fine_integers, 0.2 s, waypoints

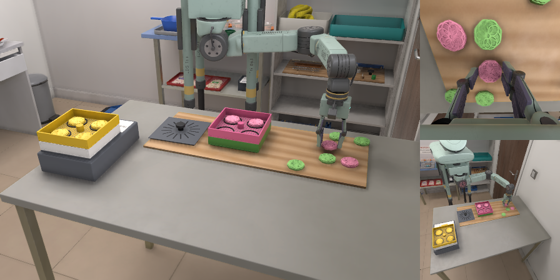R 591 427 41, 0 0 -100, -23 -97 0, 49. Base. Camera 1719 247 656, -86 -16 -49, -17 99 -2
59141,42705,4050,-31194,3565,1,4887,0,0,0

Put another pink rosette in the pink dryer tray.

59253,40045,6050,-31030,4787,0,4752,-31,28,-3
